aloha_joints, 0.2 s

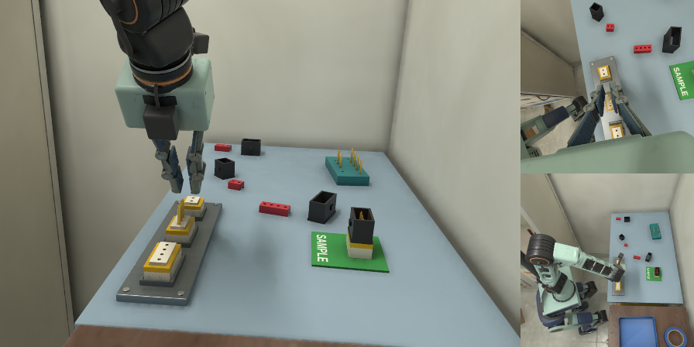R joints 39 9 20 132 42 46 -120, 401 23 93, 20 49 -85, 93 -36 1, 14. Torso joints 236. Base. Camera 306 -566 301, 31 90 -32, 95 -31 4
[0.675, 0.164, 0.346, 2.309, 0.742, 0.798, -2.095, 0.10, 0.236, 0.000, 0.000, 0.000]

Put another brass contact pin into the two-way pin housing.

[0.602, 0.204, 0.374, 2.213, 0.738, 0.776, -1.956, 0.10, 0.236, 0.000, 0.000, 0.000]
